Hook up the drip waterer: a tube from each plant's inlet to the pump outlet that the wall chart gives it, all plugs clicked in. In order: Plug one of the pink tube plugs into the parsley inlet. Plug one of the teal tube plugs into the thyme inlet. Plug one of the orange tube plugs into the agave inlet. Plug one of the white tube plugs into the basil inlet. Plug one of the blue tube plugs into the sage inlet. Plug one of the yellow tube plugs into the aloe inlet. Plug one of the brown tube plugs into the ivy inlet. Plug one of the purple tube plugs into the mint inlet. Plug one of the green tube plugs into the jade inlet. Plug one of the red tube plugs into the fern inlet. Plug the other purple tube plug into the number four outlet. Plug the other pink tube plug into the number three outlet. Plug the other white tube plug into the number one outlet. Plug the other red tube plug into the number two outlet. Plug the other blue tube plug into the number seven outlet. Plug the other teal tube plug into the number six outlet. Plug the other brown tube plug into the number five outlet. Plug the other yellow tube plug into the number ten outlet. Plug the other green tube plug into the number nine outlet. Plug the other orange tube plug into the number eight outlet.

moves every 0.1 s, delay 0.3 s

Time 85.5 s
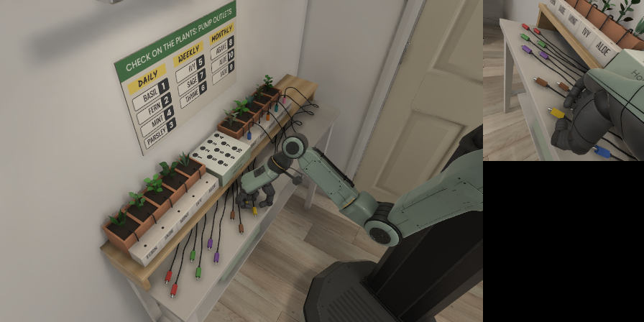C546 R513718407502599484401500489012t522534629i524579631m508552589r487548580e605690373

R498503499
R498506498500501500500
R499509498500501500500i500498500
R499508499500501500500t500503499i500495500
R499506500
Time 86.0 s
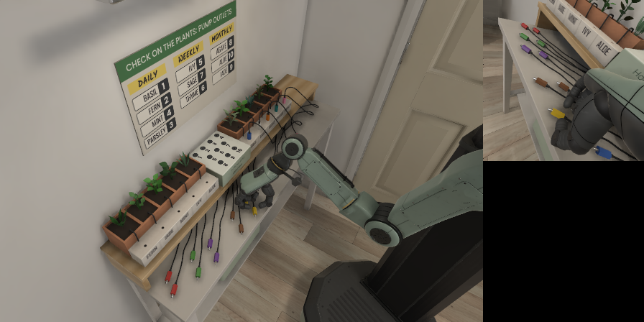C546 R513719407502599484400500490012t522534629i524579631m508552589r487548580e605690373

R500503500t500504500i501495500
Ri501495500
R500501500i501495500
R500501500t500502500i500495500
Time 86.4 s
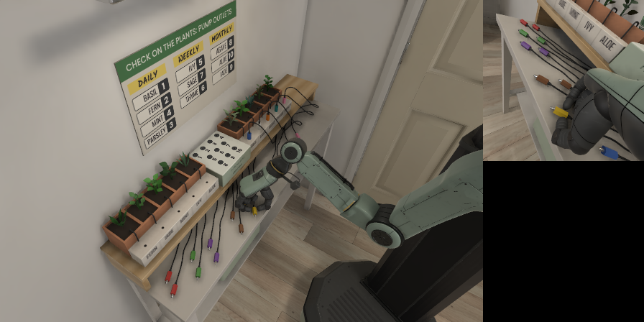C546 R512722407502599484400501492008t522537628i524574631m508552589r487548580e606690372

Rt500502500i499500500
Rt500501498i500497498r500500499
Rt501508495i502491494m500500497r500500497
R500499500t500505497i501493496m500499496r500500496
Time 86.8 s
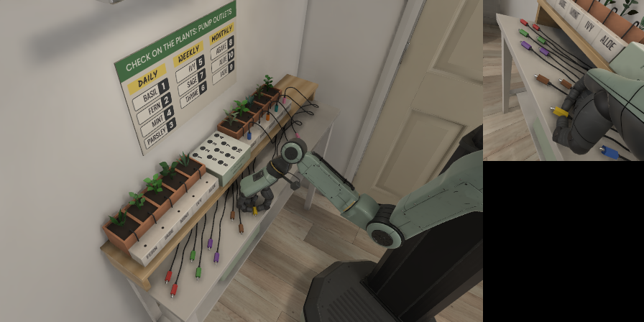C546 R512722407502599484400500492003t523539629i524569631m508552589r487548580e606690372

R500495500t500506498i501494498m500500496r500500496
R500491500502500501500t500505499m500500497r500500497
R500483499506499502500t501506498i501494498m500501497r500501498
R500477497511498503500t501507498i501493497r500501498
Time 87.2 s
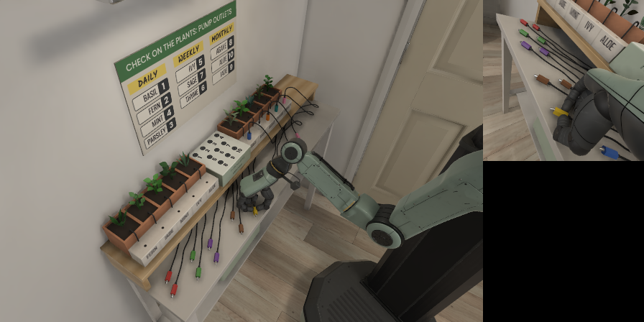C546 R513722407502599484400500492000t523540627i525567629m508552586r487548577e606690372

R498471496516498504500
R497467496520497505500t501509497i502491496m500500499
R495467495521496506500
R492468495522496506500t501510496i502489495m500500498r500500499
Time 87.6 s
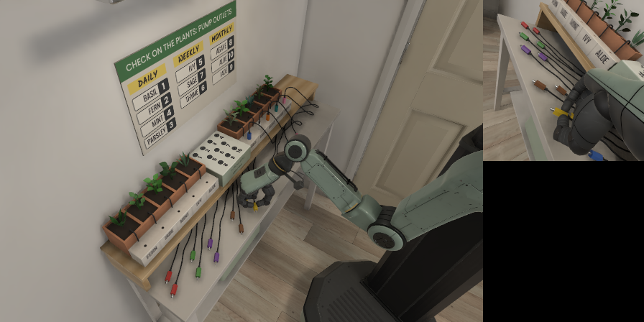C546 R512714407498600497401498490000t523541628i525567630m508553583r487549573e607691371

R490469495522497506500
R487469495523497506500t501512495i502488493r500501499
R483471496523496506500
R480474497523496506500t501513494i502487492m500500499r500501499
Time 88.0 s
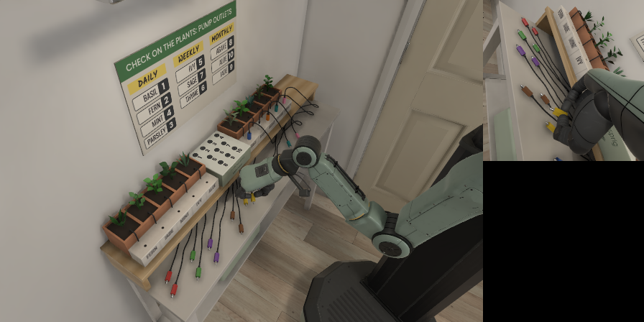C546 R509699406488595529402493483000t523541628i525567631m508553581r487549573e608692366

R478478497522497507500
R475481497522497507500t501514493i503486491m500501499r500500499
R472485498523496506500
R470489499523496506500t502515492i503485490m500500499r500500499
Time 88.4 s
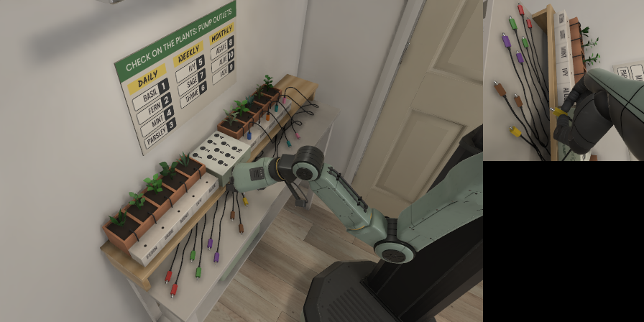C546 R501686406478578559403491475000t522541629i524567631m508553580r487551571e607692362

R469494501522496507500
R469497503522496507500t502516492i502484489m500500498r500500498
R472500506521496506500
R476503507518497506500
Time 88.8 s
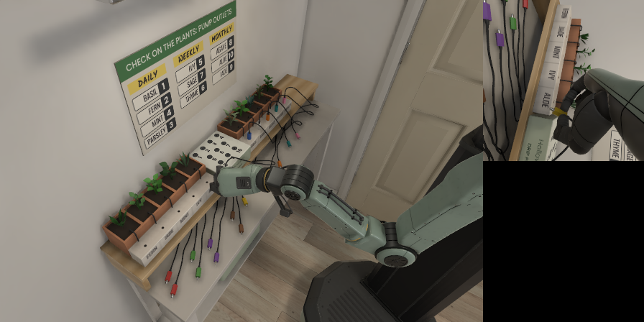C546 R488678406468551580406492468000t523542628i526567631m508553579r487551570e606692358

R483505507513497504500t502518491i504482488m500500499r499501499
R490505505508498502500
R496503504504499502500t502517492i504483489m500501499
Rt502512494i503487491m500501498r500501499
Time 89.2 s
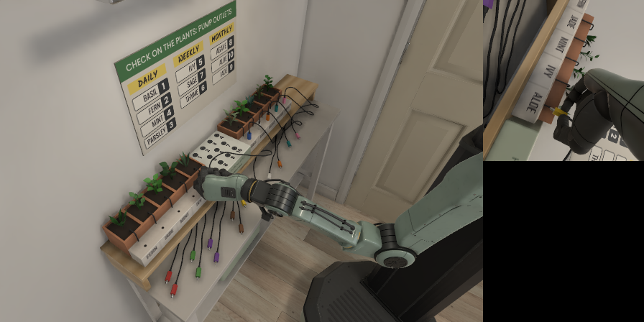C546 R476677409461523589408495462000t523542629i525567631m508553577r487551569e604692357

Rt501508496i502490494r500501498
Rr500500499
hold
hold
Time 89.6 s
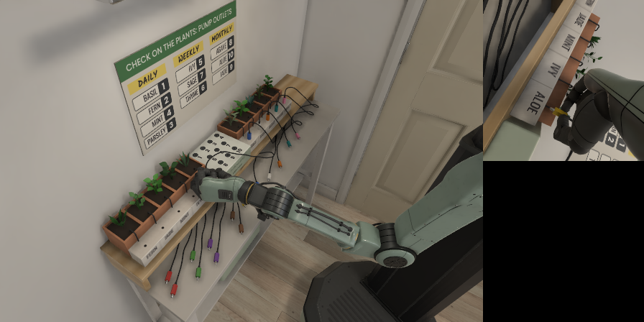C546 R474678410460518590408495460000t523542629i525567631m508554576r486552568e604692358

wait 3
R501502501501500500500
R501503500
R500504500501500501500
R500505500502500501500
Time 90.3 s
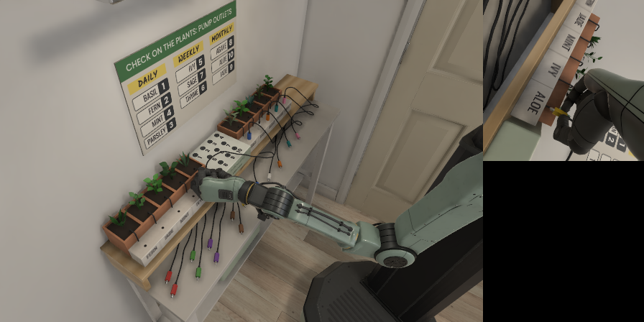C546 R474678410460518590409495460000t523541629i525567631m508554575r486552567e604692358

R500507500
R500507500
R500506500
R500506500t501510496i502488493m500500501
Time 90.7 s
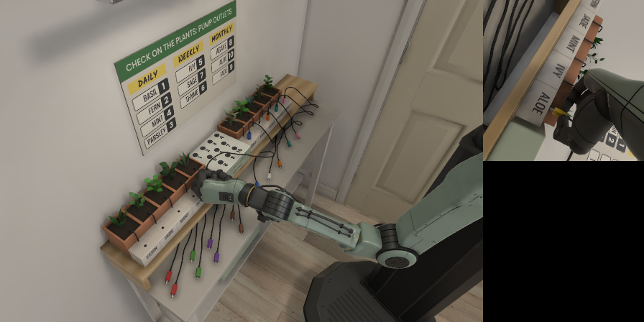C546 R474680411460515590409495460000t523541629i525567631m508554575r486552567e606692358

R500506501t502512495i503487492
R500505501t502514494i503485490
Rt503516493i504483489
Rt503517491i501481486
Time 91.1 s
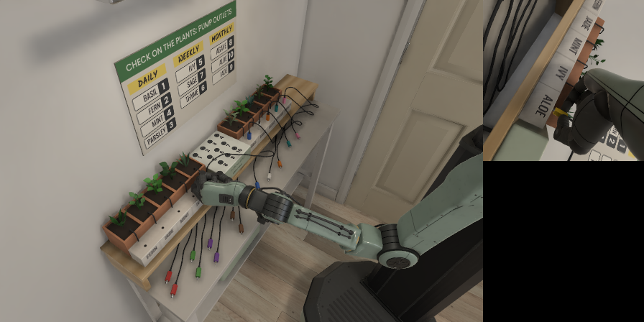C546 R474681410459515590409495460000t522541629i524567631m508554576r486552567e606692357

hold
Rt504518490
hold
R500503501
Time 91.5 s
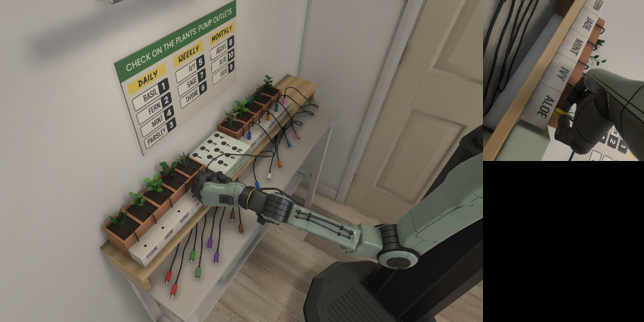C546 R474682410459515590409495460000t521542629i525567632m508554576r486552567e606692357

R501504501500500500500
R501505501
R500507501
R500509501
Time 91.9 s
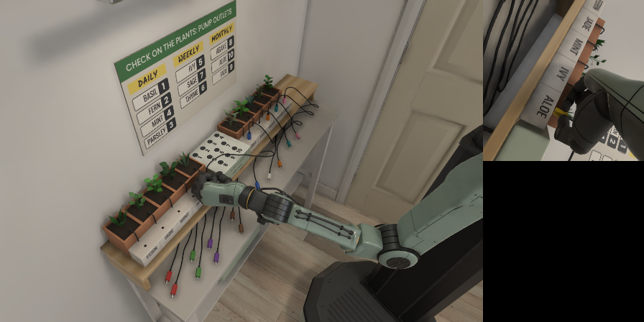C546 R474681410459515590409495460000t521542629i525567632m508554576r486552567e606692357

R500510501
R500511502t505518491i504480486
R500511502
hold
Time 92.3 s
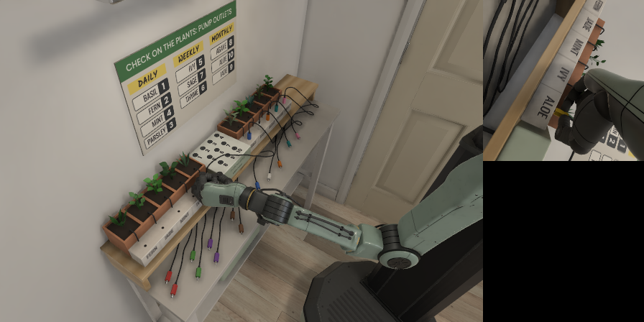C546 R474682410459514590409494460000t520542628i525567632m508554576r486552567e607692357

hold
R501504501
R501501501
R501499501
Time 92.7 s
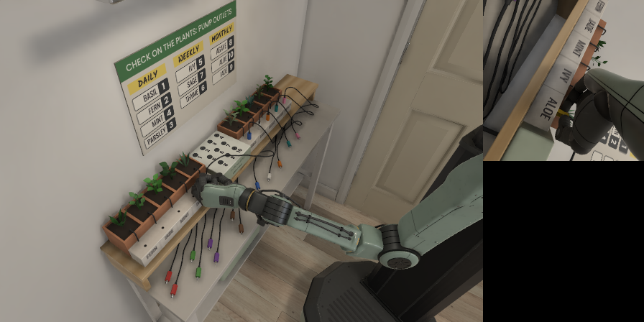C546 R474683410459515590409494460000t520542628i524567632m508554576r486552567e607692357

R501496501
hold
R500497501
hold
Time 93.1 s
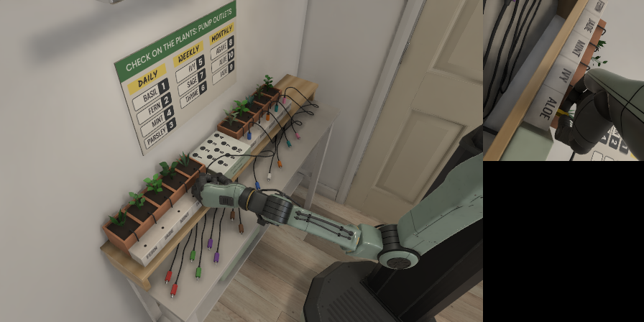C546 R474683410459515590409495460000t521542629i525567632m508554576r486552567e607692357

hold
R500502501
R500505501
R501507501
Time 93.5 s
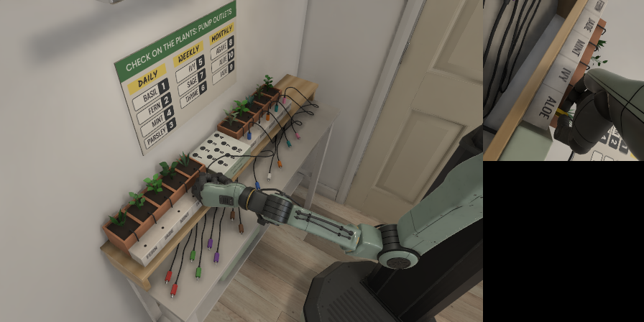C546 R474683410460515590409495460000t522542629i525567632m508554576r486552567e607692357

R500509501t504514494i503485490
R500506501t501505498i501494497
R501504501t501499500i499500500
R501503501i499501500
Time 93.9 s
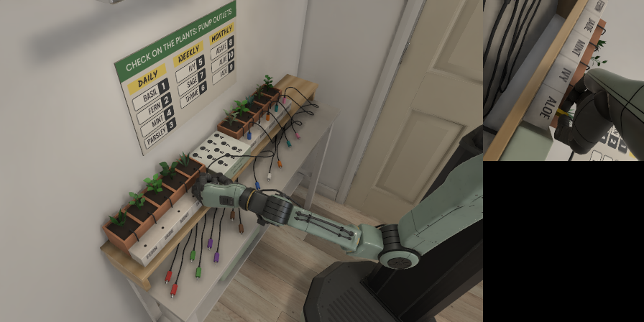C546 R474683410459514590409494460000t521542629i525567632m508554576r486552567e607692357

R500502501t501498500
R500501501i500501500
R501500500t500496500i500503499
R502499497t500496500i499507499m500499504r500498504
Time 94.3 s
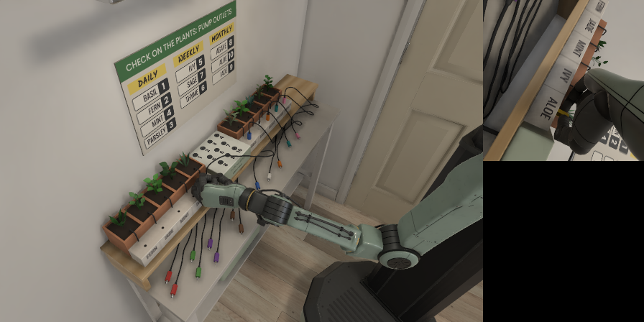C546 R474683410459515590409495460002t522541629i524568632m508554576r486552567e607692357

R503498493t501500500i500504499m500499506r500498506
R506497488499500500500t500498500i499504499m500500507r500499506
R508497484497501499500t500495500i499505500m499500507r501499506
R510498482492502498500t500495500m499499506r501499506
R512501483486502496500t500498500m500499505r500499505
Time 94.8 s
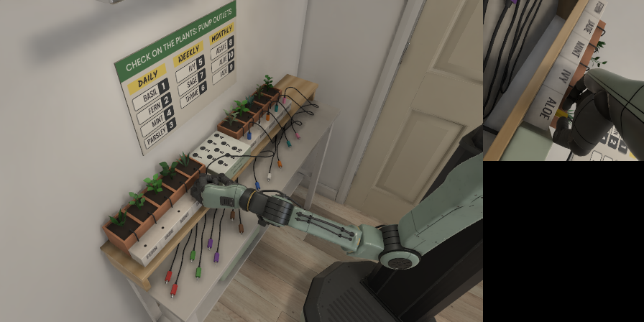C546 R475683409459515590409495460007t522537629i524574631m508553580r486550571e608693357

R513506485481502495500m500500502
R514510488478503494500m500500502
R514512490477503493500r500500501
R513513492477503493500
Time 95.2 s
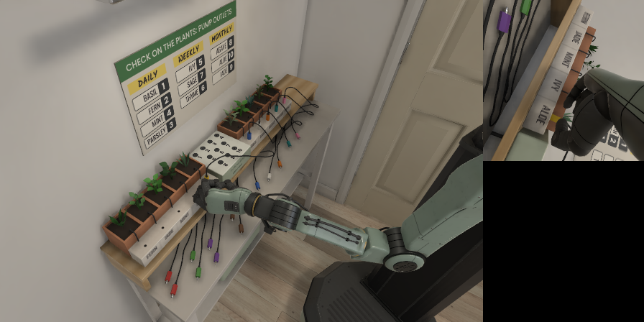C546 R479683402462527588408493462013t522533629i523579631m508553588r487549578e610693355

R513514494477504493500
R513515495477504493500
R512516496477503494500
R512516497477503494500
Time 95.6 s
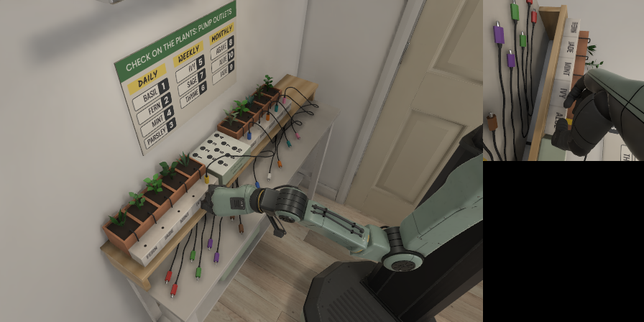C546 R486689396469558575405490469013t522534629i523579631m508552589r486549580e608693356

R512516498477503493500
R511517498477503493500
R511519499477503493500
R511520500477503493500
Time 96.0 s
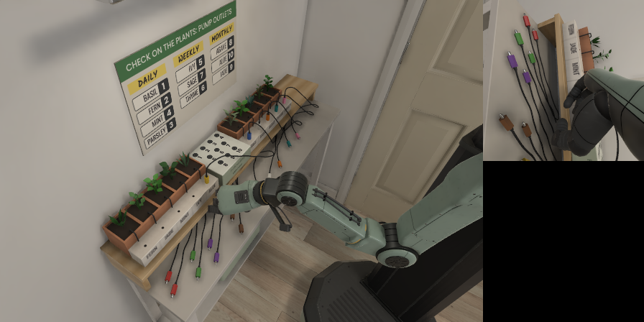C546 R492698393479583552403490477013t522534629i523579631m508552590r486549580e606692358

R511520500477504494500
R510521500477504494500
R508521501478503494500
R506519502480502494500
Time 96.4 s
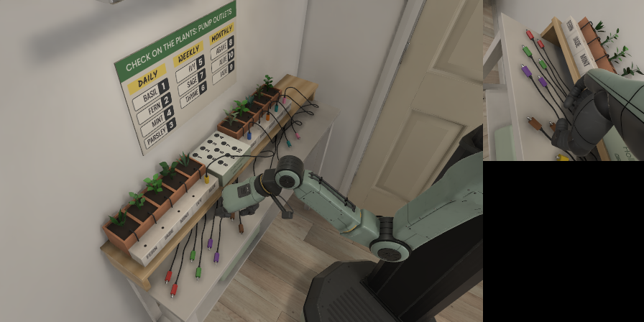C546 R497707391490597520401494484013t522534629i523579631m508552590r486549580e604691363

R504515502486502496500
R502509501491502498500
hold
R501501500
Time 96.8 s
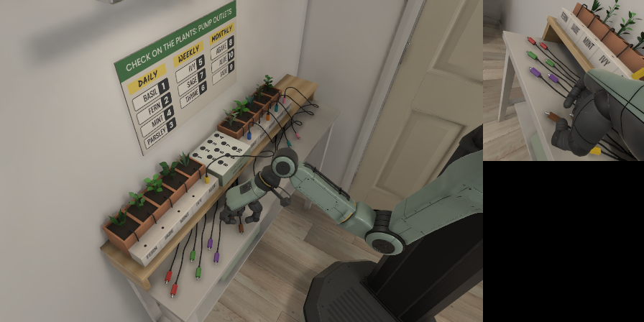C546 R502716390500599487400499490013t522534629i523579631m508552590r486549580e602690368

hold
hold
R499501500500499500500
R498504499
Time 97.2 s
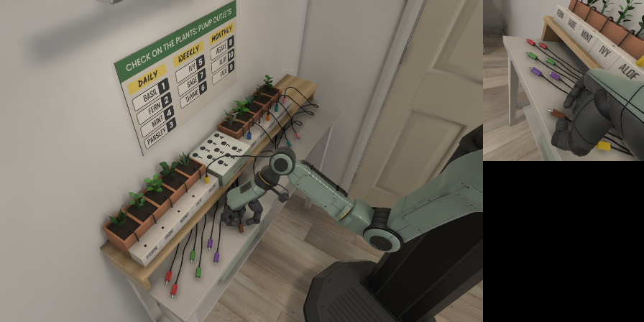C546 R502718390501598479400500492013t522534629i523579631m508552590r486549580e602690369

R498507500500499499500
R498508500500498500500t500501500i500498499
R498507500t500505500i501494499
R500506500500500500500i501495500
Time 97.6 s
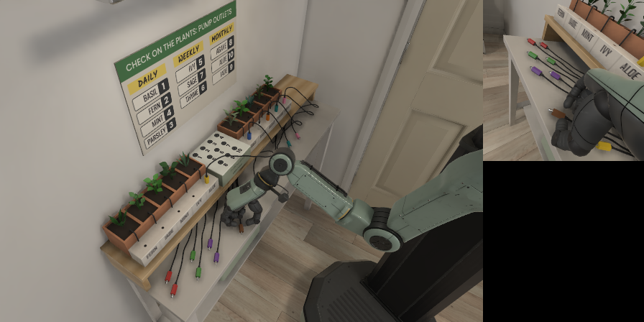C546 R502719390502598479400500491013t522534629i523579631m508552590r486549580e602690369

R500504500i500495500
Ri500495500
Ri500495500
Rt500501500i501495500
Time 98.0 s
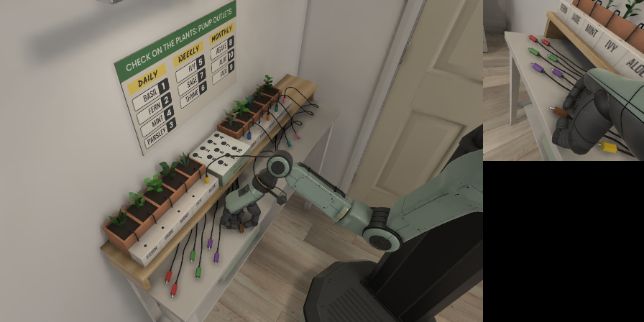C546 R501722390502598479401500490007t522538629i524575630m508552590r486549580e602690369

Rt500502500i500499500
Rt501502499i501497498m500500499
Rt501509496i502491495m500500497r500500497
R500500499t502513494i503487493m500500496r500500496
